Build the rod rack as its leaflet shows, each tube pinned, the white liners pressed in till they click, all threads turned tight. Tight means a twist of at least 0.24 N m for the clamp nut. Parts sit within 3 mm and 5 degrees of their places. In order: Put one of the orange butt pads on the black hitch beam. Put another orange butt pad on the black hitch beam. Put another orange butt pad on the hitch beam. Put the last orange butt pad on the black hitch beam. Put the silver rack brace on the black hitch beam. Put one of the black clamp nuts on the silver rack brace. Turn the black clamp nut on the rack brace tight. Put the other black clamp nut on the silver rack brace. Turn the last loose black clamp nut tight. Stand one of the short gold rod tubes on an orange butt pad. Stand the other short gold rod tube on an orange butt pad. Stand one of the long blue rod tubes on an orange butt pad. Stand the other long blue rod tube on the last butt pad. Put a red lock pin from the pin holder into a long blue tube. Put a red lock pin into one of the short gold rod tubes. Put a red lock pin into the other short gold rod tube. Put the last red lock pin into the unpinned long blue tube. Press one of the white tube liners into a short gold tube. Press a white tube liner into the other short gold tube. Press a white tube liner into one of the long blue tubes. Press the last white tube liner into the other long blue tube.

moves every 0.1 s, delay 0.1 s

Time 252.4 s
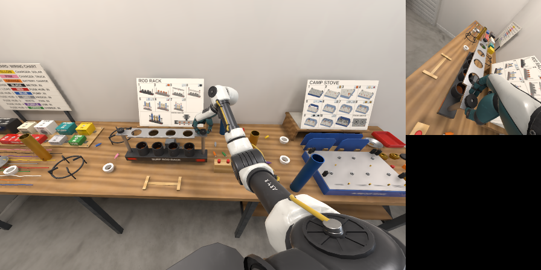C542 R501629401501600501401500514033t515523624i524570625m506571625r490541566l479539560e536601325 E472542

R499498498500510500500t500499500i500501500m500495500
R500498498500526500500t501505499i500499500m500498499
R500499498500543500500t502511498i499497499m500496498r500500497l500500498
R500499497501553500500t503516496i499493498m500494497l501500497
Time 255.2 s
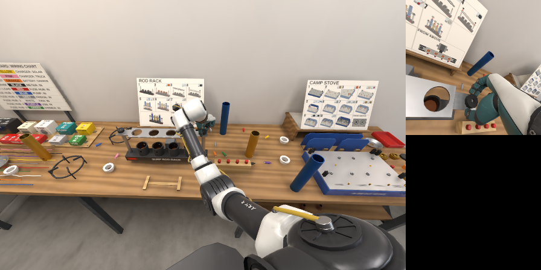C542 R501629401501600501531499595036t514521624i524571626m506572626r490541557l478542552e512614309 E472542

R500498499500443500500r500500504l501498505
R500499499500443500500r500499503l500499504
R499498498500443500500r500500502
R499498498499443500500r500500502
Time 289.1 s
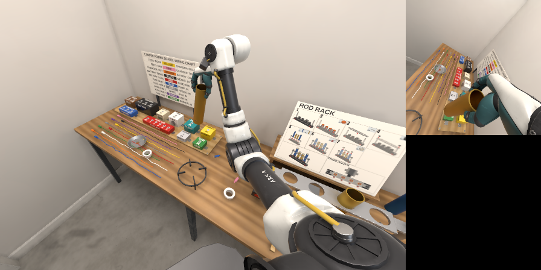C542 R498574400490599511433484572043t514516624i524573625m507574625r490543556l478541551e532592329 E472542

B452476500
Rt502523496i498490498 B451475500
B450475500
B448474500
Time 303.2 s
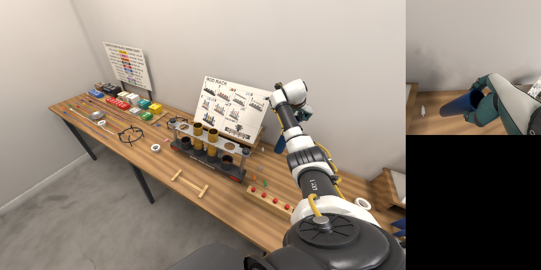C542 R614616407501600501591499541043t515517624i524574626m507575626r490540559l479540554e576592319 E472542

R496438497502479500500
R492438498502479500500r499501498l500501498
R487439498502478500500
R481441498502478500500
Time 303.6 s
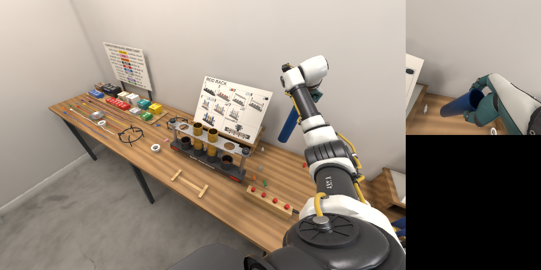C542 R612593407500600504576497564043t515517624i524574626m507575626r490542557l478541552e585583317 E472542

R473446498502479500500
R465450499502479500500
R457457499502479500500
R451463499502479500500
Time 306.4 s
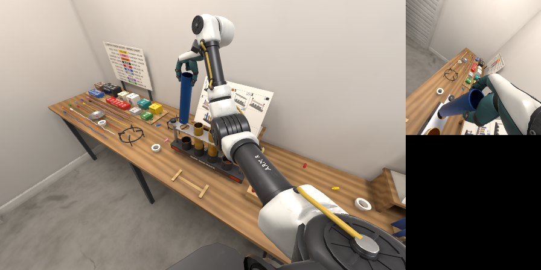C542 R484566409487599509417484553043t517516625i524574626m506574626r490543556l478542551e519573334 E472542

R499497497t500523495m500488496
Rr500498501
hold
Rt501523495r500498501
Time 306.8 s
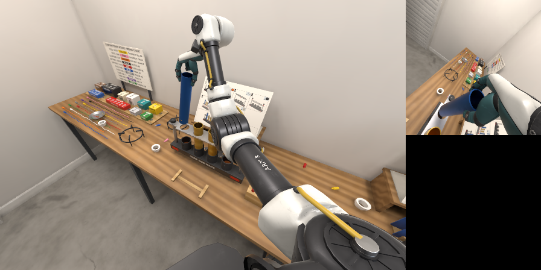C542 R483566409487599509416484553043t516516625i524574626m506574626r490542557l478542551e519573335 E472542

Rr500498501
Rr500498501
Rt502523495r500498501
hold
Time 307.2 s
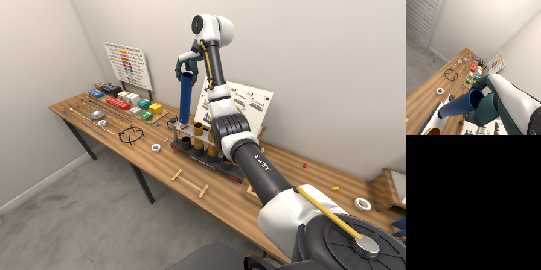C542 R483566409487599509417484553043t516516625i524574626m506574625r490539558l478542551e519573334 E472542

hold
hold
hold
R497508499500501500500
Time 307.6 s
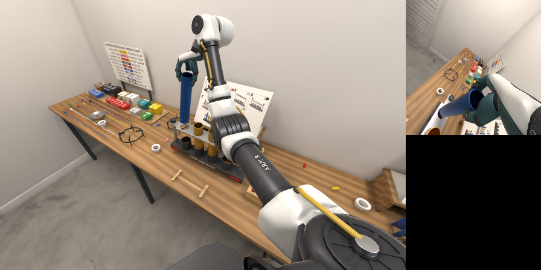C542 R483566409487599508417484553043t516516625i524574626m506574625r490538558l478542551e519573334 E472542

R495518500500503500500
R494524500500504500500
R495521500
R498514498
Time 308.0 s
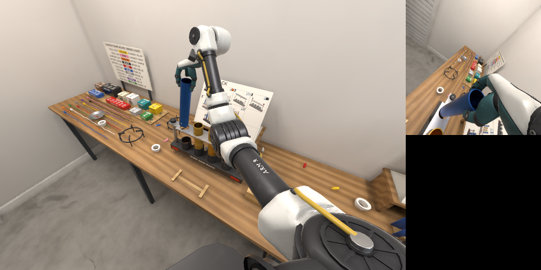C542 R482572410487599509418485555043t516516625i524574626m506574625r490538558l478542551e519577333 E472542

R501508497500501500500
R500502498499501499500
R497500500498500497500
R490500504497500495500
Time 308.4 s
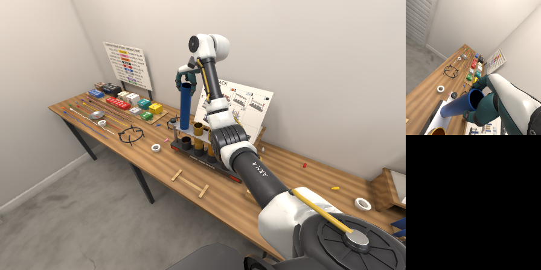C542 R482577410488599508419485557043t516516625i524574626m506574625r490538558l478542551e519581332 E472542

R485501507496500493500
R482503510495500493500
R483503510496500493500
R489501505498500495500
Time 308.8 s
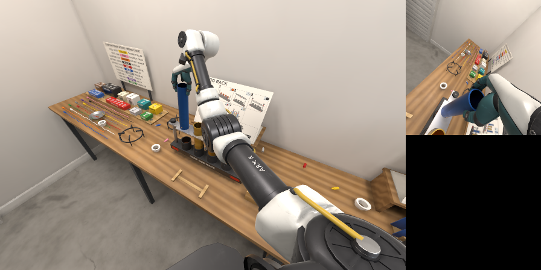C542 R477579413496600501418496557043t516516625i524574626m506574625r490538558l478542551e513572333 E472542

R495498500
R500497498
hold
hold
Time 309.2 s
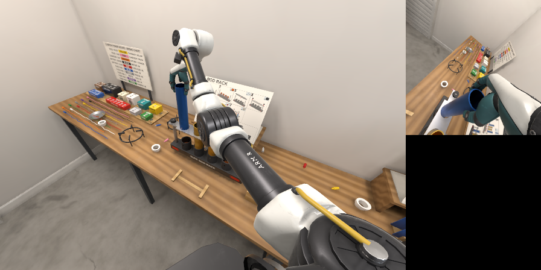C542 R475580415500600500418500557043t516516625i524574626m506574625r490538558l478542551e510566333 E472542

hold
R499516498
R499535498500500500500
R500550497
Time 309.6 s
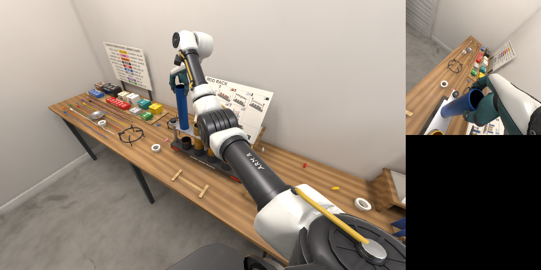C542 R475584415500600501418500557043t516516625i524574626m506574625r490538558l478542551e510568333 E472542

R500545498
R500535498
R499524498
R499520498
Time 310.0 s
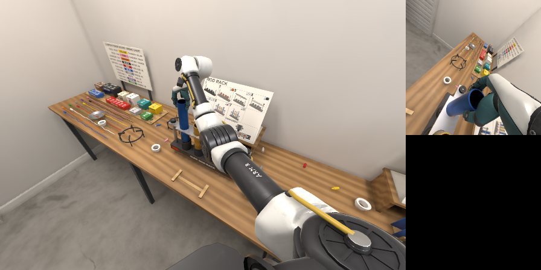C542 R475601414500600500418500557043t516516625i524574626m506574625r490538558l478542551e511580330 E472542

R499523497
R500521498
R500516498
R500506499
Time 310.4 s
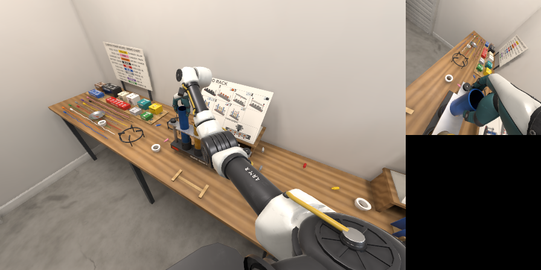C542 R475610415500600500418500557043t516516625i524574626m506574625r490538558l478542551e512585329 E472542

hold
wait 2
R499498498500500500500t501512498i499494499m500494498
Rt500501500i500499500m500499500
Rt500498500i500502500m500502500
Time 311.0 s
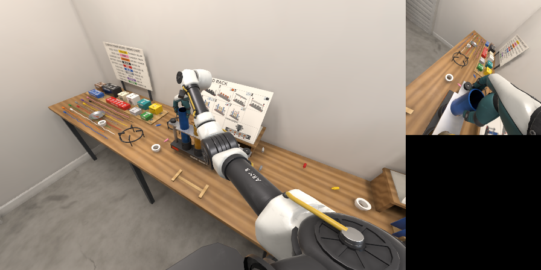C542 R475611415500600500418500557043t516516625i524574626m506574625r490538558l478542551e512586328 E472542

Rt500496500i500504500m500504500
Rt500491500i500512500m500511500r500500502l500499501
Rt499490500i500513500m500513500l500500503
Rt499494500i500509500m500509500r500501505l500499503
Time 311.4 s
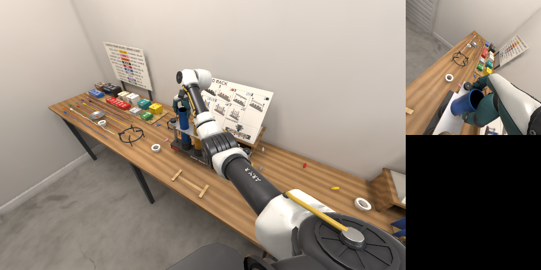C542 R475611415500600500418500557053t516512625i524579626m506579626r490538559l478542551e512585329 E472542

Rm500503500l501497504
Rr500500503l501498505
Rt500501500r500500502l500500503
R500498498l500501503
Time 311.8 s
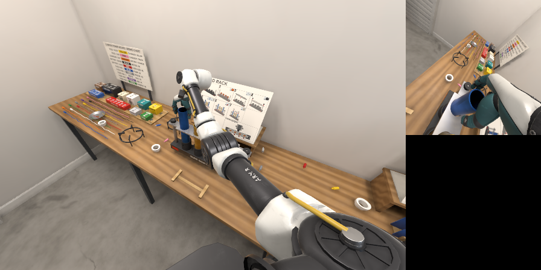C542 R475611415500600500418500557068t515505625i524588626m506588626r490539563l479539555e512585329 E472542

Rr500501501l500500502
R500491498r500501501
R500478498r500501501
R503465496500499500500r500501501
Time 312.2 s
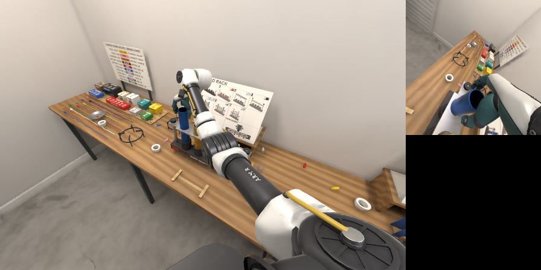C542 R475610415500600500418500557067t515506625i524588626m506587626r490539565l479539559e512585329 E472542

R508458493500497500500
R520462487500495500500
R535474479500492500500
R547490472500490500500
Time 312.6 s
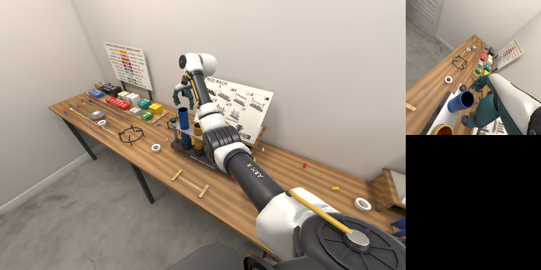C542 R480596412500600500415500553067t515506625i524588626m506587626r490540566l479539560e514581331 E472542

R551502469499488500500
R552509469499488500500
R551512469499489500500
R551514469499489500500
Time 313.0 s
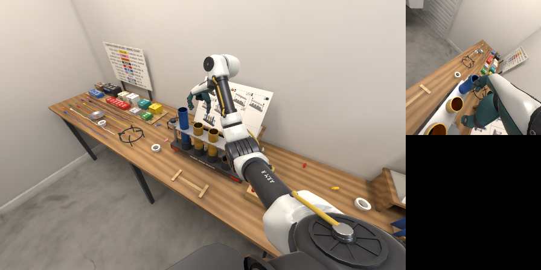C542 R499597401500600501409499540067t515506625i524588626m506587626r490540566l479539560e531592330 E472542

R550516469499489500500
R550517470499489500500
R550518470499489500500
R540514476499491500500
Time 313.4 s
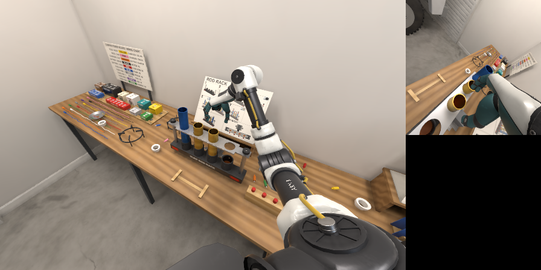C542 R518603390500600501404500527067t515506625i524588626m506587626r490540566l479539560e557599324 E472542

R522508486
R505501495499498501500
hold
hold
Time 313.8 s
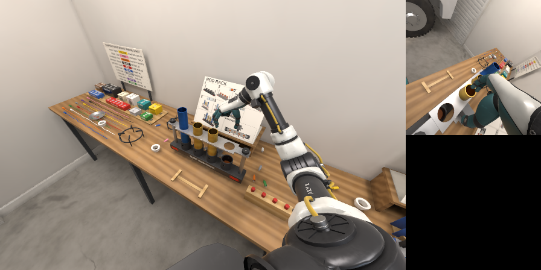C542 R526606386500600500402500521067t515506625i524588626m506587626r490540566l479539560e572597318 E472542

hold
hold
R501499498
R501499499
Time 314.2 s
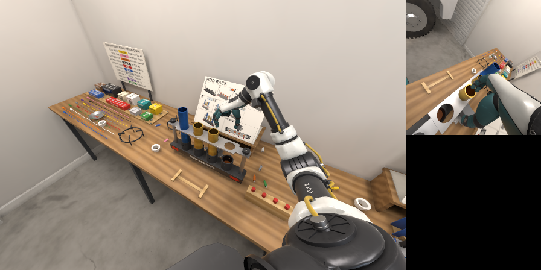C542 R526607386500600500402500520067t515506625i524588626m506587626r490540566l479539560e573597318 E472542

hold
hold
hold
B498500497
B495500490
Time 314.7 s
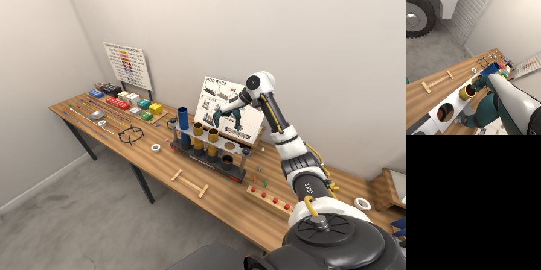C542 R527607386500600500402500520067t515506625i524588626m506587626r490540566l479539560e573597318 E472542

B490500479
B484500467
B478501455
B473502445
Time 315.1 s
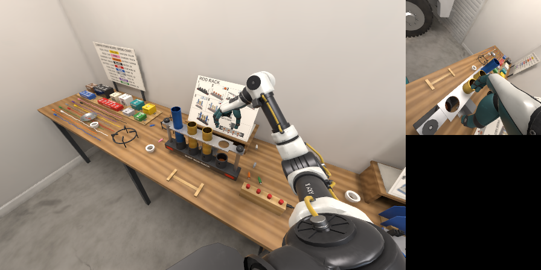C542 R527607385500600499402500520067t515506625i524588626m506587626r490540566l479539560e575596316 E472542

B469502436
B465502428
B463503423
B461503419
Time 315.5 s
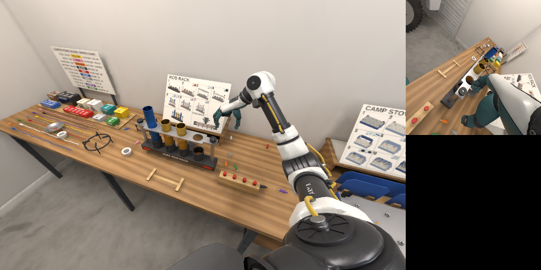C542 R527607385500600500402500520067t515506625i524588626m506587626r490540566l479539560e574596317 E472542

R499498498 B461503417
B460503416
B461504418
B462503422
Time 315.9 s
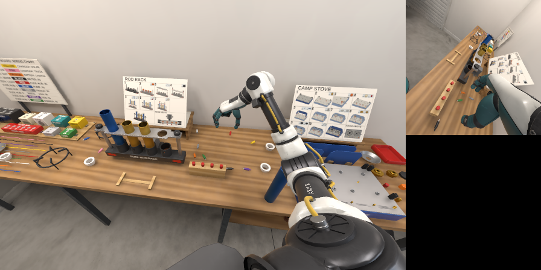C542 R526607386499600500402500520067t515506625i524588626m506587626r490540566l479539560e576597314 E472542

B465503426
B468502434
B472502441
B477501451
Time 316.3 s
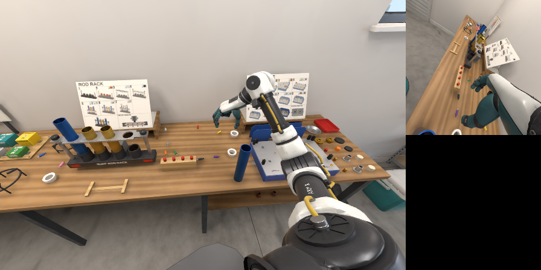C542 R526607386499600500402499520067t515506625i524588626m506587626r490540566l479539560e573597319 E472542

B482501461
B487500474
B493500486
hold
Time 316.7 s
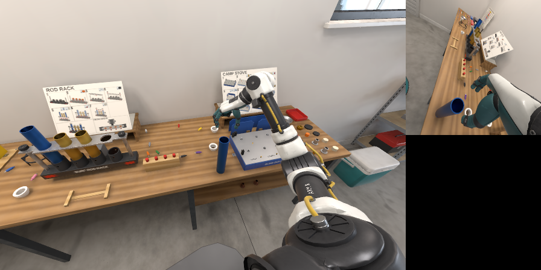C542 R526606386499600500402499520067t515506625i524588626m506587626r490540566l479539560e573597319 E472542

hold
hold
hold
hold
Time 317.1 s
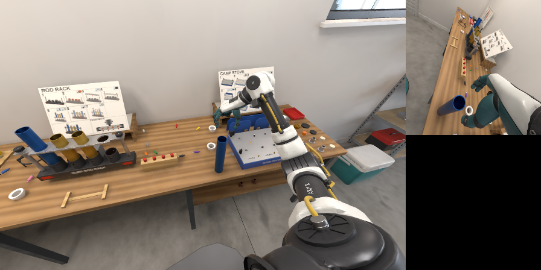C542 R527607386499600500402500520067t515506625i524588626m506587626r490540566l479539560e573597318 E472542

hold
R495520497
R491543498500499500500
R490557498
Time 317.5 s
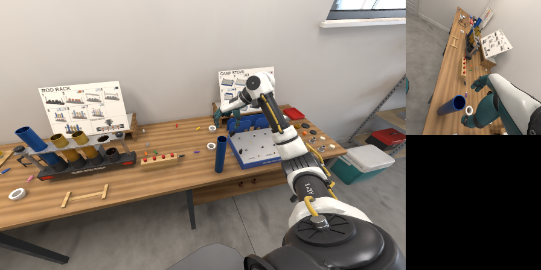C542 R526608386500600500402500521067t515506625i524588626m506587626r490540566l479539560e573597318 E472542

R493551499
R496542498
R498533498501500500500
R499519498
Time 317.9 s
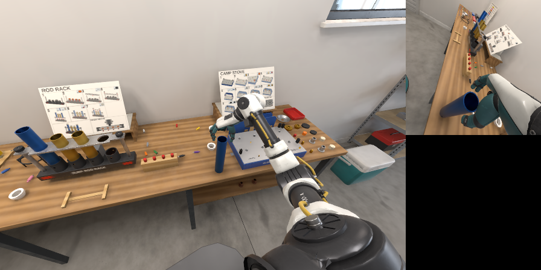C542 R524629385499600499402500520067t515506625i524588626m506587626r490540566l479539560e570606312 E472542

hold
R499499499
hold
hold
hold
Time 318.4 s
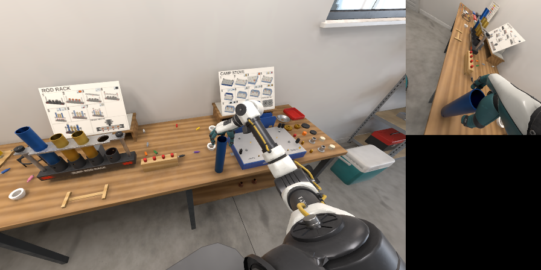C542 R524635386500600500402500520067t515506625i524588626m506587626r490540566l479539560e570608311 E472542

hold
R498497499
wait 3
Rt500503500i500497500m500495500
hold
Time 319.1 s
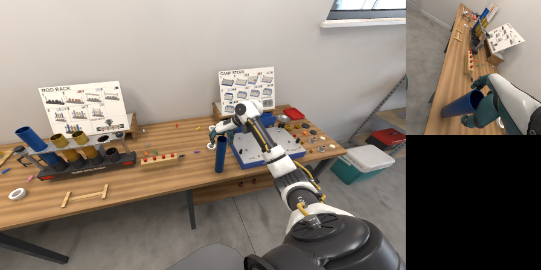C542 R523634386500600500402500520067t515506625i524588626m506587626r490540566l479539560e569608311 E472542

Rt500503500m500495500
Rt500503500i500497500m500495500
Rt499503500i500497500m500494500
Rt499503500i500496500m500494500
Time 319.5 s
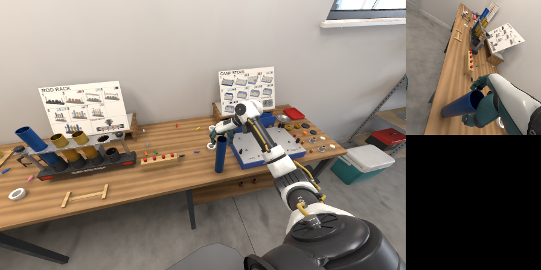C542 R523634386499600500402499520058t516510625i524584626m506581626r490540566l479539560e569608311 E472542

Rt500503500i500496500m500494500
Rt500504500i500496500m500494500
Ri500495500m500494500
Rt500499500i500494500m500499500
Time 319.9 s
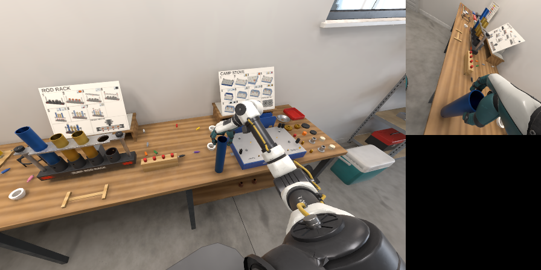C542 R523634386499600500402500520049t515513625i524579626m506574626r490540566l479539560e569608311 E472542

Ri500494499m500500499
Ri500493499
Ri500494500
hold
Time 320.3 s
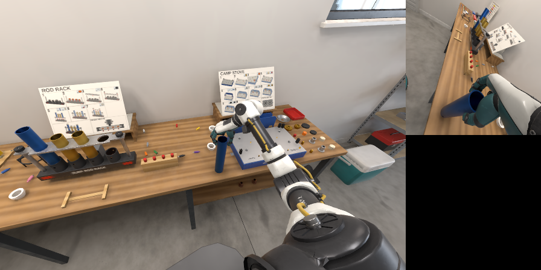C542 R523634386499600500402499520047t515511625i524573625m506574625r490540566l479539560e569608311 E472542

Rt501509499i499498499m500496499l500500499
Rt501518497i499496498m500493498r500500497l501500497
R500496499t502525496i499492498m500490497
R499482499t501522496i499490498r500500497
R500466499t501522497i499488498m500487497r500500497l501500498
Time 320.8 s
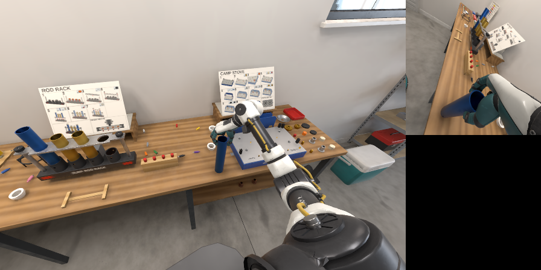C542 R523634386500600500402500520043t515515624i524572625m506573625r490540564l479539557e569608311 E472542

R502454502501505500500t501522496l500500498
R505451506501511501500r500500497l500500498
R508453511502516501500r500500497l500500498
R510455515502518502500
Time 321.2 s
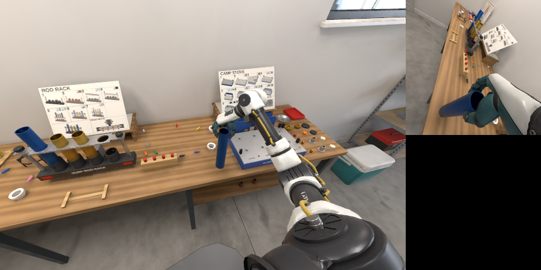C542 R524620387499600501403499526042t515514624i524570625m507573626r490540561l479539555e572603314 E472542

R511458517502519502500r500501497l500501498
R512459518502520502500
R513459518502520502500
R513460518502520502500r499501499l500501499
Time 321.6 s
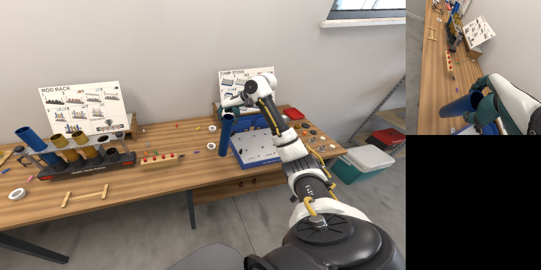C542 R528605394497600503413496549042t515514624i524570625m507573626r491541558l479540553e574597317 E472542

R513460519503519502500
R513461519503519501500
R513460519502519501500r500501499l500501499
R513460519502520502500
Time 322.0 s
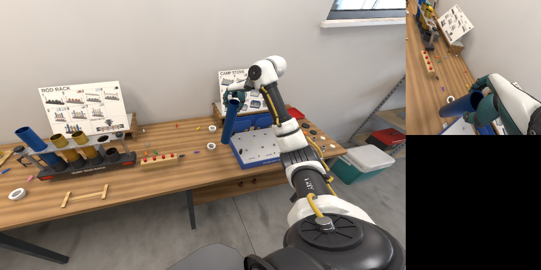C542 R534590402496600507428492569042t515514624i524570625m507573626r490541557l478541552e571592322 E472542

R513460519502520502500
R513460519503520501500
R513460519502519501500
R513460519502519501500
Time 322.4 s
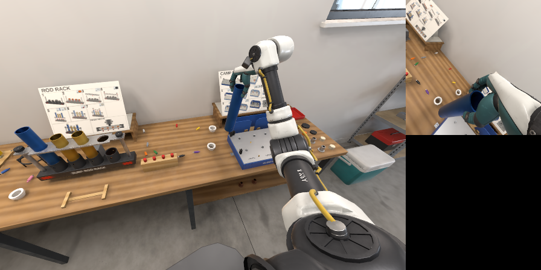C542 R539576410495599510450489586042t515514624i524570625m507573626r490542556l478542551e562586329 E472542

R514460519503520501500
R512463518503519501500
R508475511502512501500
R503488503501505500500
